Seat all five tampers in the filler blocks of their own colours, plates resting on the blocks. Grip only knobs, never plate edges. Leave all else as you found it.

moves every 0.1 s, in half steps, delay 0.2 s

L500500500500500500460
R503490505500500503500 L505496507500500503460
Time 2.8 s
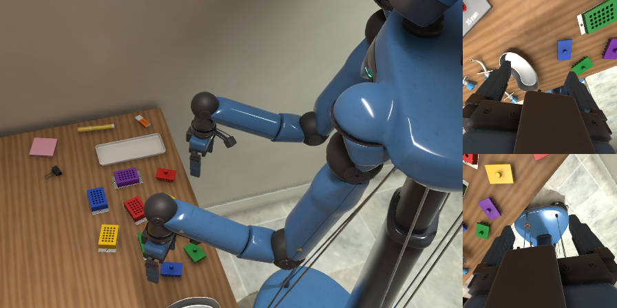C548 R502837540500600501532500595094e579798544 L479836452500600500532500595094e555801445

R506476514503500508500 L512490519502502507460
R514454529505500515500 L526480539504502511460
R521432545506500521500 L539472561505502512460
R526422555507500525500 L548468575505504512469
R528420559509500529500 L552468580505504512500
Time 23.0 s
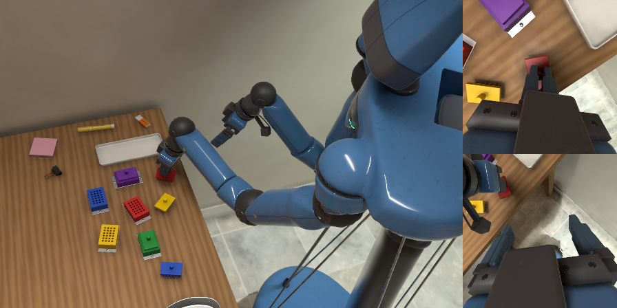C548 R515836571453587516532500595094e599840548 L473868556477597512548500588010e538819488

L489446482500522500500
L480462466500528500500
L473482452500532500500
L468494445500534500500
L467498444500534500500
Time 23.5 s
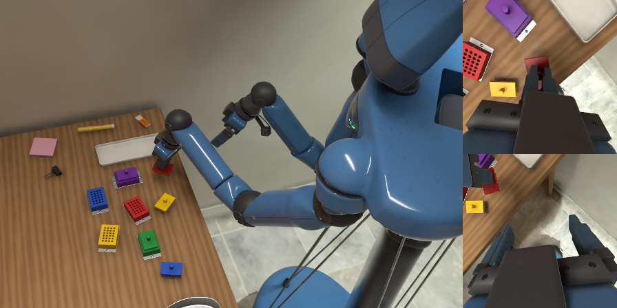C548 R515836571453587516532500595094e599840548 L470856551479596516563500578010e535820484

L467500444500532500500
L468500445499532499500
L467500444499532499500
L467500444500532500500
L471508448500532500500
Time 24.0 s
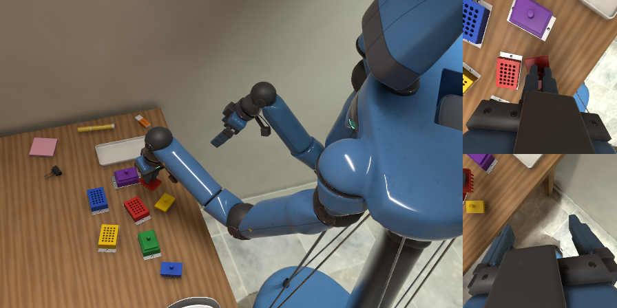C548 R515836571453587516532500595094e599840548 L461855535486597522584500554010e530822476

L475516453499532501500
L481518467499526501500
L489518482500520500500
L495510490
L500502497
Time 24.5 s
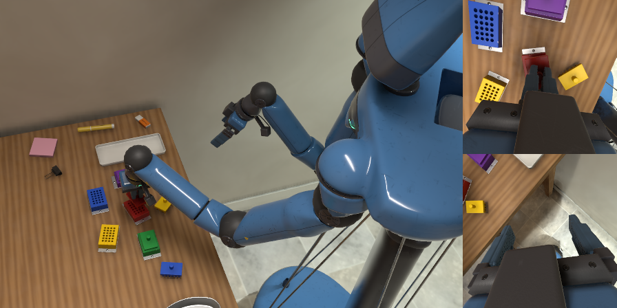C548 R515836571453587516532500595094e599840548 L454859523492597525596500528010e526821471

hold
hold
hold
L500502500
L501506499500502500500
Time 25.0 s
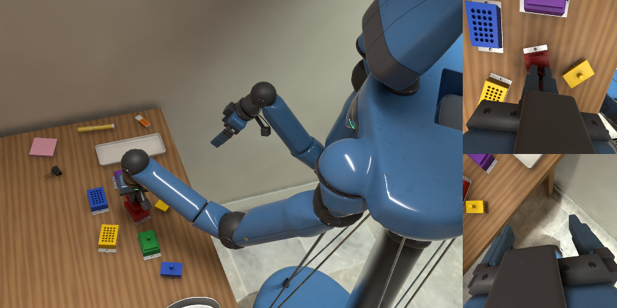C548 R515836571453587516532500595094e599840548 L454860522493597525597500526010e526821470

L503506497
L503506497
L501508499
L500510500
L500510500
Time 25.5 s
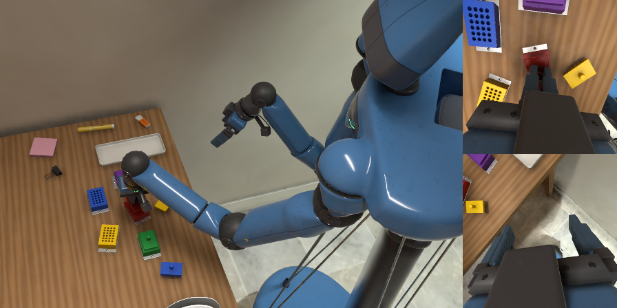C548 R515836571453587516532500595094e599840548 L454861522493597525597500525010e527822470

L500510500
L500510500
L500508500
L500508500
L501510499
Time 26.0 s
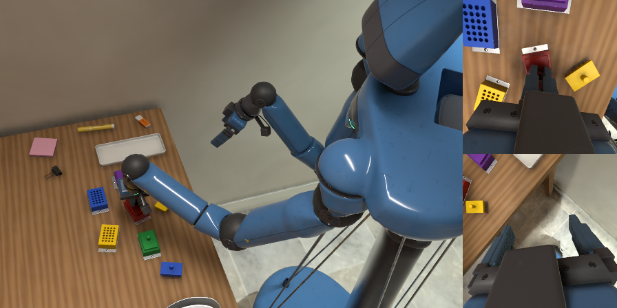C548 R515836571453587516532500595094e599840548 L454865522493597525597500525010e527822470

hold
L500502500
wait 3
L500502500500500500516
hold
hold
L500500500
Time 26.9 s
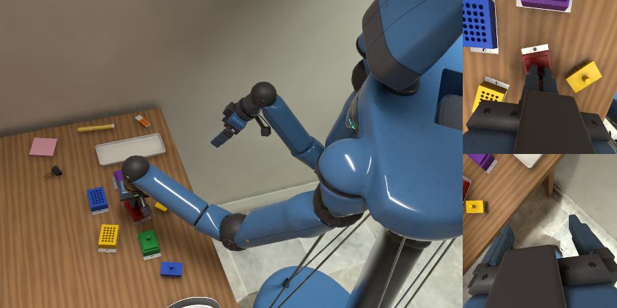C548 R515836571453587516532500595094e599840548 L454866522493597525597500525010e527822470

hold
L500498500
L500496500
L500484500500498500500
L503470500500496500500
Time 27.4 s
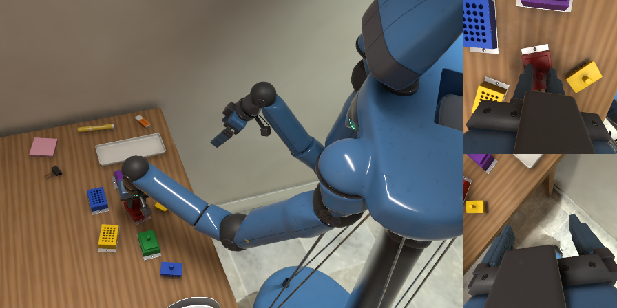C548 R515836571453587516532500595094e599840548 L454866522493597525597500525026e527822470

L513468503500486500500
L526474507500476500500
L548486513500468500500
L566496519500464500500
L571502520500464500500
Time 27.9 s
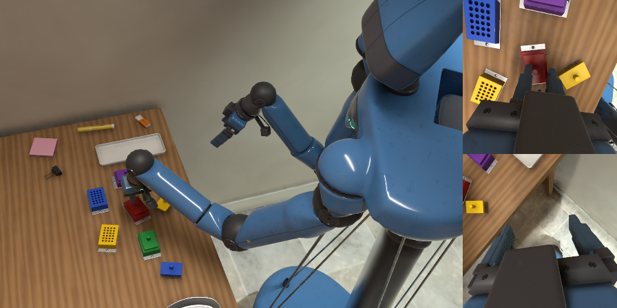C548 R515836571453587516532500595094e599840548 L457860523491597524594500535026e529824470

L563504519500466500500
L546504514501472499500
L529504507501480499500
L513502503500488500500
L504502501
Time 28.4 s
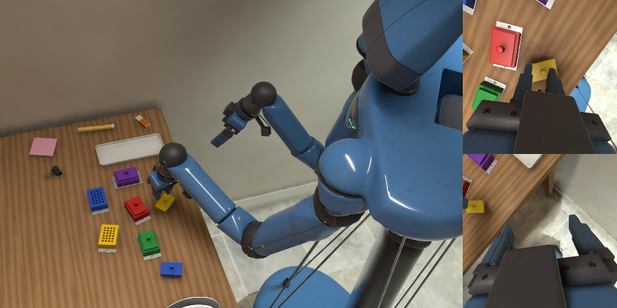C548 R515836571453587516532500595094e599840548 L474860528483596520577500564026e543831469

hold
hold
L500512500
L500524500
L500530500
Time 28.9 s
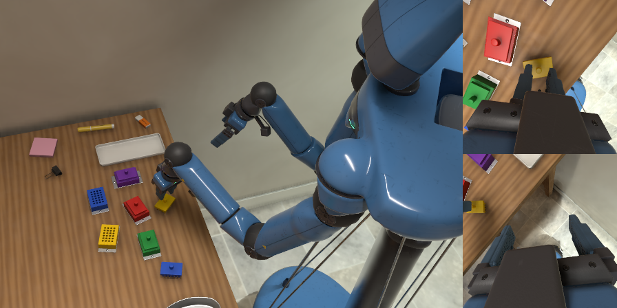C548 R515836571453587516532500595094e599840548 L475860528482596519574500567026e544831469

L500530500
L500522500
L501514499
hold
hold
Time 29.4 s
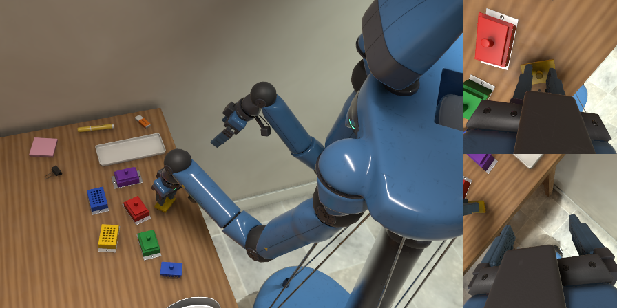C548 R515836571453587516532500595094e599840548 L475868528482596519574500567026e545832468

L500498500500500500474
hold
hold
L500500500
hold
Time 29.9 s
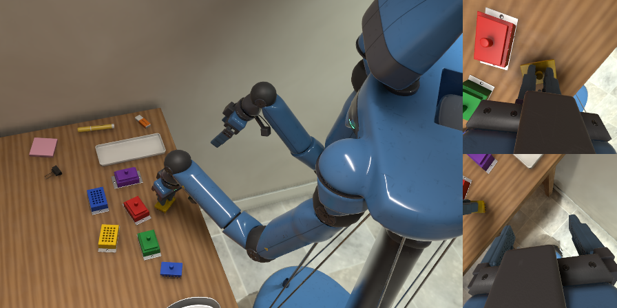C548 R515836571453587516532500595094e599840548 L475868528482596519574500567011e545832468

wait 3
L500480500
L499458499500498500500
L487440491500492500500
L473434479500484500500
L452450460499480499500
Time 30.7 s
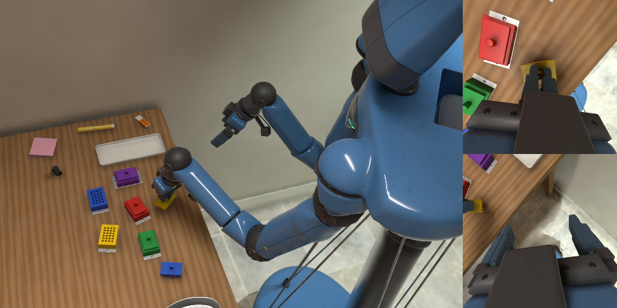C548 R515836571453587516532500595094e599840548 L475864528482596519574500567010e545832469

L434472444499478499500
L421488435500476500500
L418496433500476500500
L418500433500476500500
L420500434500476503500
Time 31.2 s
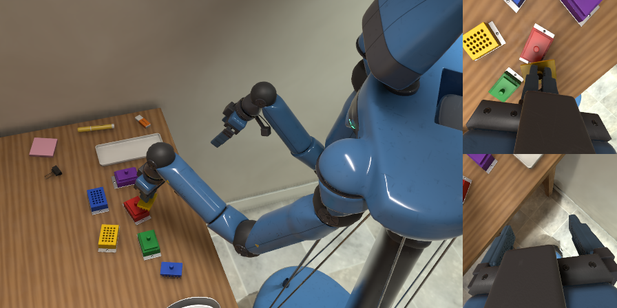C548 R515836571453587516532500595094e599840548 L458853514479597515558500581010e533826467

L427512438500478503500
L436526446499478501500
L454530462499482501500
L472526478499486501500
L488516489
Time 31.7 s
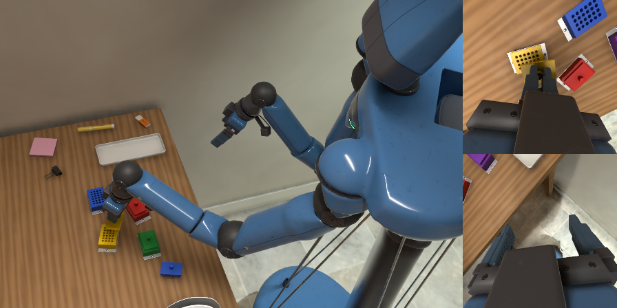C548 R515836571453587516532500595094e599840548 L438857497476597510539500592010e523822463

hold
hold
hold
hold
L501502501
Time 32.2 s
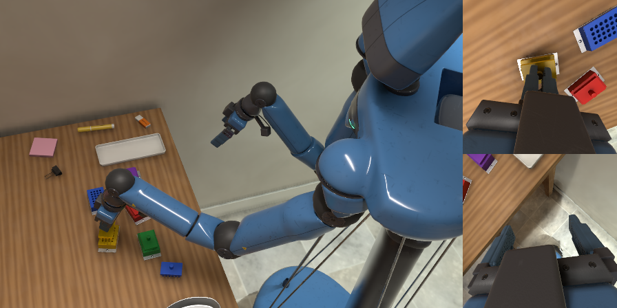C548 R515836571453587516532500595094e599840548 L436859495475597508535501594010e523821463

L503506500
L503506500
L503506500
L503508500
L501510499
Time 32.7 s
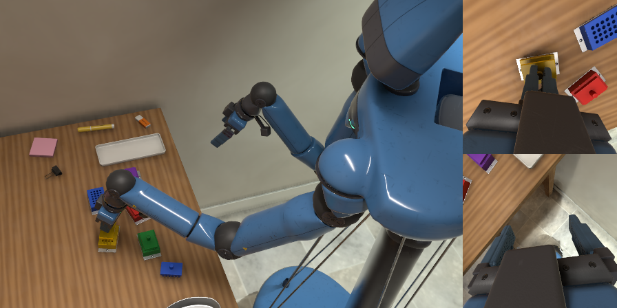C548 R515836571453587516532500595094e599840548 L436861496475597508535501594010e524822463

L500508500
L500510500
L500510500
L500510500
L500510500
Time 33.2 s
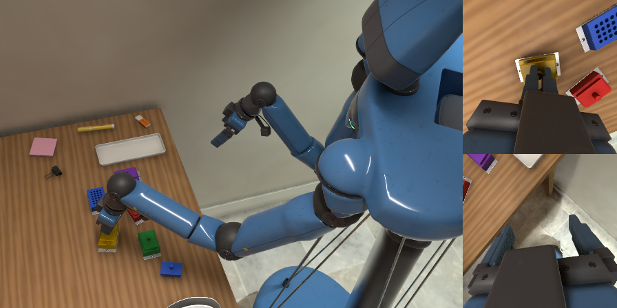C548 R515836571453587516532500595094e599840548 L436864495475597508535501594010e524822463

L500510500
hold
hold
L500500500
hold
hold
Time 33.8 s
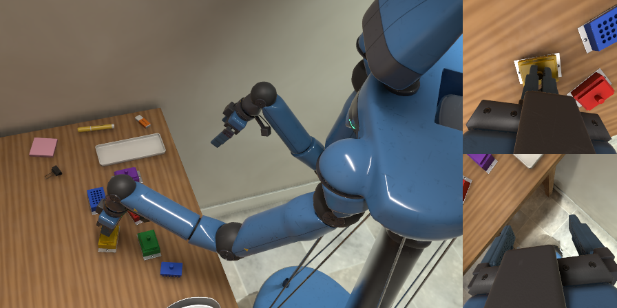C548 R515836571453587516532500595094e599840548 L436865495475597508535501594010e524823463

hold
L500500500500500500516
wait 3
L501500499
hold
L500494500
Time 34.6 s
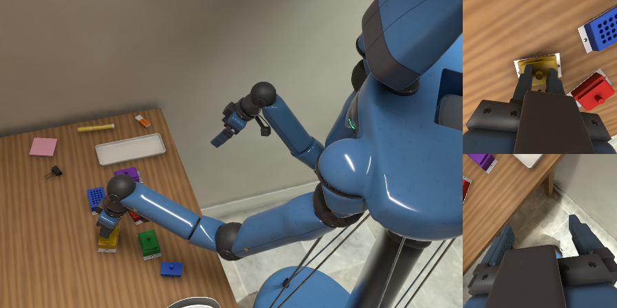C548 R515836571453587516532500595094e599840548 L436866495475597508535501594026e524823463

L500480500500498500500
L505468497501494501500
L519468490501484501500
L540478479500474503500
L564490464502470504500
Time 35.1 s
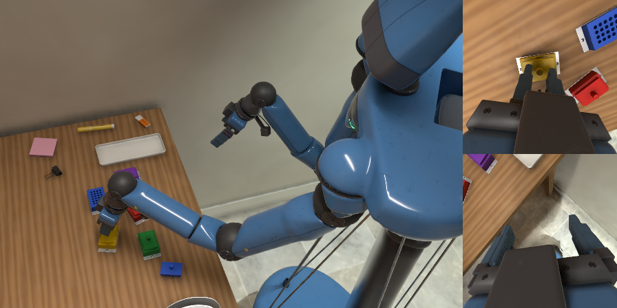C548 R515836571453587516532500595094e599840548 L437861495474596508532500595026e525823463

L583498451502468504500
L594500445500468503500
L597500445500468503500
L599502446500468503500
L596502446500466503500
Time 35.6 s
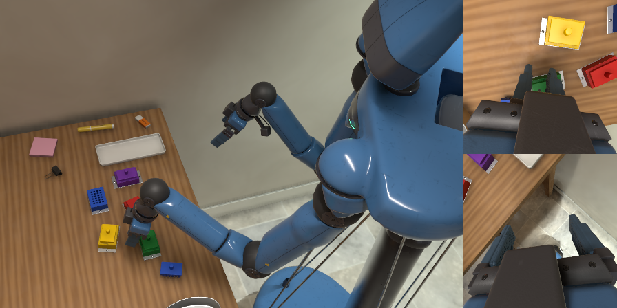C548 R515836571453587516532500595094e599840548 L458859483470595501503500600026e542833457

L588504449497466503500
L574506459497470503500
L549506472499476501500
L529504483500484500500
L511502494500492500500
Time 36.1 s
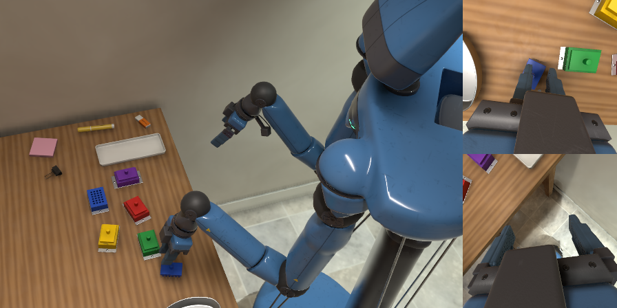C548 R515836571453587516532500595094e599840548 L482860470467594490472500596026e567840447

hold
hold
hold
L500512500
L500526500
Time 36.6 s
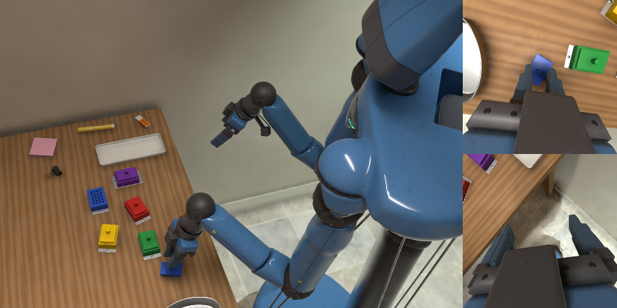C548 R515836571453587516532500595094e599840548 L483860469467594489468500595026e568841447

L501532499
L500530500
L501522501
L501512501
hold
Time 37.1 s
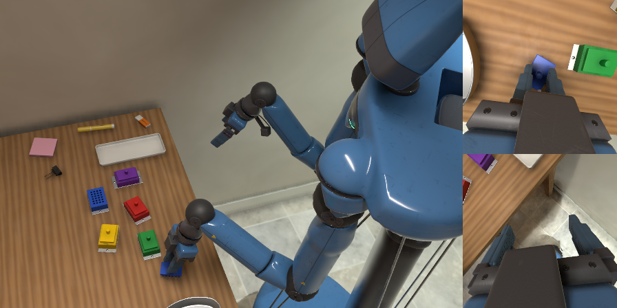C548 R515836571453587516532500595094e599840548 L483867469468594489468500595026e570841446

hold
L501500499500500500474
hold
hold
hold
hold
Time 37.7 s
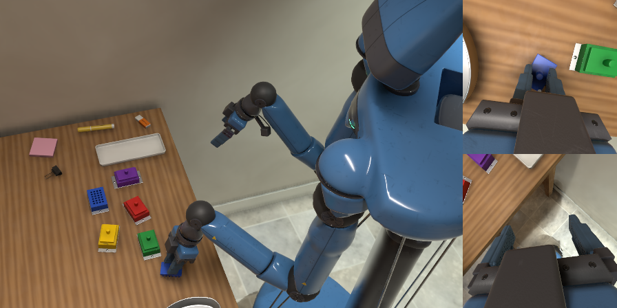C548 R515836571453587516532500595094e599840548 L484868469468594489468500595022e571841445

hold
hold
hold
L500478500
L497456503500504500500
L487440512500514500500
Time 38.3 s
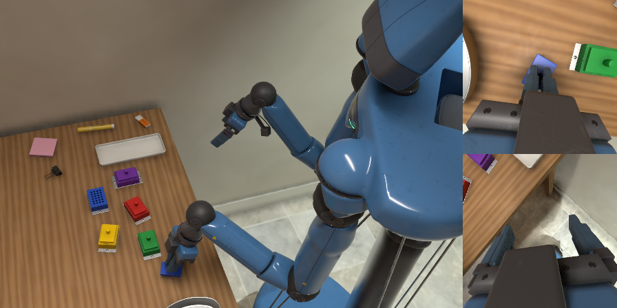C548 R515836571453587516532500595094e599840548 L484868469468594489468500595010e571841445

L476438524500526500500
L456452544500532500500
L437472562500536500500
L428488572500538500500
L427496577500538500500
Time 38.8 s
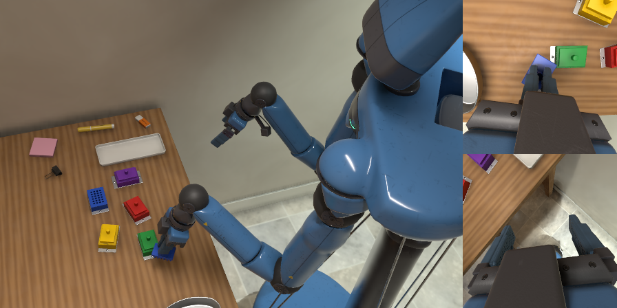C548 R515836571453587516532500595094e599840548 L474853478466594497492500600010e557838452

L428498575501538501500
L427498574501538501500
L425498575501536501500
L427500577501536501500
L427500577501538501500
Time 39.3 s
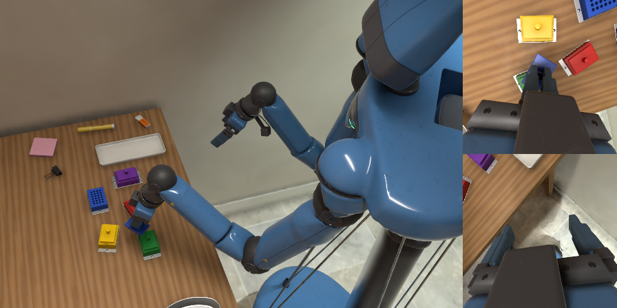C548 R515836571453587516532500595094e599840548 L455852497467594508524500597010e541833460

L425500575501538501500
L425498575501538501500
L428500572501538501500
L437512565500536500500
L444524557501532501500
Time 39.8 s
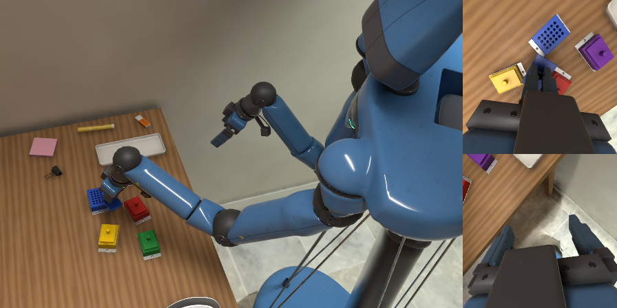C548 R515836571453587516532500595094e599840548 L433853520473594521560500580010e518814472

L457528542501528501500
L473526527501522501500
L485518514501514501500
L495508503
hold
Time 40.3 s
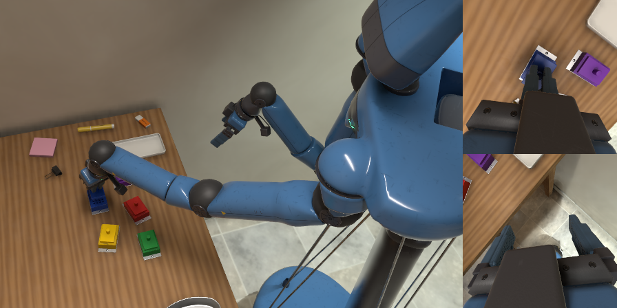C548 R515836571453587516532500595094e599840548 L422859530479594527577499563010e506797478

L501500499
hold
L501502499
L504506498
L504508498
L503508497
